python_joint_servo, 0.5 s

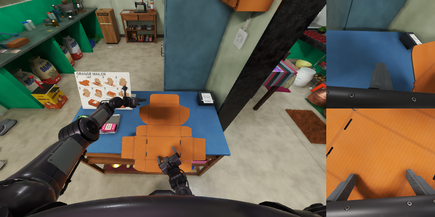R joints -17 14 -47 89 29 -11 -13, 395 -19 818, 81 24 -54, 46 -83 32, 100. L joints 55 9 29 6 -52 -29 -13, 731 136 957, 54 -71 -44, -57 -70 43, 0. Torso joints 871. Base. Head 0 50. Camera 131 1 1578, 64 0 -77, 0 -100 0
right.servo_j([-0.305, 0.252, -0.817, 1.562, 0.509, -0.197, -0.223])
right.gripper.move(0.100)
left.servo_j([0.951, 0.149, 0.509, 0.097, -0.901, -0.510, -0.221])
left.gripper.move(0.000)
torso.move(0.871)
base.move(0.000, 0.000, 0.000)
head.move(-0.001, 0.872)

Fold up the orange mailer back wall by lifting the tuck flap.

right.servo_j([-0.299, 0.247, -0.818, 1.548, 0.512, -0.196, -0.227])
left.servo_j([0.873, 0.068, 0.372, 0.275, -0.907, -0.450, -0.061])
